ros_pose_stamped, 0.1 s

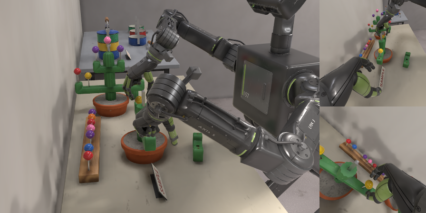R 452 -185 195, -5 -9 -99, 99 -14 -3, 43, tips 15 18 124, 24 76 125, 6 76 125, -10 41 65, -22 39 59. L 490 178 221, -37 -17 -91, -40 92 -1, 58, tips 15 -10 125, 24 -84 126, 6 -83 125, -10 -40 66, -21 -40 59. Base. Camera 754 917 640, -30 -87 -40, -95 32 0
right_pose: {position: {x: 0.4516, y: -0.1849, z: 0.1947}, orientation: {x: 0.753, y: 0.656, z: -0.048, w: 0.020}}
right_gripper: {position: 0.0425}
right_thumb: {thumb_x: 0.0147, thumb_y: 0.0180, thumb_z: 0.1245}
right_index: {index_x: 0.0237, index_y: 0.0756, index_z: 0.1251}
right_middle: {middle_x: 0.0058, middle_y: 0.0755, middle_z: 0.1249}
right_ring: {ring_x: -0.0095, ring_y: 0.0407, ring_z: 0.0653}
right_little: {little_x: -0.0217, little_y: 0.0394, little_z: 0.0593}
left_pose: {position: {x: 0.4901, y: 0.1783, z: 0.2210}, orientation: {x: 0.200, y: -0.957, z: 0.048, w: 0.204}}
left_gripper: {position: 0.0582}
left_thumb: {thumb_x: 0.0146, thumb_y: -0.0103, thumb_z: 0.1248}
left_index: {index_x: 0.0236, index_y: -0.0837, index_z: 0.1256}
left_middle: {middle_x: 0.0061, middle_y: -0.0833, middle_z: 0.1254}
left_ring: {ring_x: -0.0096, ring_y: -0.0401, ring_z: 0.0659}
left_little: {little_x: -0.0210, little_y: -0.0395, little_z: 0.0593}
base: {forward: 0.0000, left: 0.0000, turn_left: 0.000}

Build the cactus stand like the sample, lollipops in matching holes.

right_pose: {position: {x: 0.4511, y: -0.1841, z: 0.2059}, orientation: {x: 0.754, y: 0.655, z: -0.048, w: 0.020}}
right_gripper: {position: 0.0427}
right_thumb: {thumb_x: 0.0147, thumb_y: 0.0178, thumb_z: 0.1236}
right_index: {index_x: 0.0236, index_y: 0.0754, index_z: 0.1251}
right_middle: {middle_x: 0.0058, middle_y: 0.0754, middle_z: 0.1249}
right_ring: {ring_x: -0.0096, ring_y: 0.0404, ring_z: 0.0653}
right_little: {little_x: -0.0216, little_y: 0.0394, little_z: 0.0595}
left_pose: {position: {x: 0.4898, y: 0.1786, z: 0.2211}, orientation: {x: 0.201, y: -0.957, z: 0.048, w: 0.204}}
left_gripper: {position: 0.0580}
left_thumb: {thumb_x: 0.0146, thumb_y: -0.0105, thumb_z: 0.1248}
left_index: {index_x: 0.0236, index_y: -0.0838, index_z: 0.1256}
left_middle: {middle_x: 0.0060, middle_y: -0.0839, middle_z: 0.1254}
left_ring: {ring_x: -0.0097, ring_y: -0.0400, ring_z: 0.0659}
left_little: {little_x: -0.0207, little_y: -0.0397, little_z: 0.0593}
base: {forward: -0.0001, left: 0.0000, turn_left: 0.000}
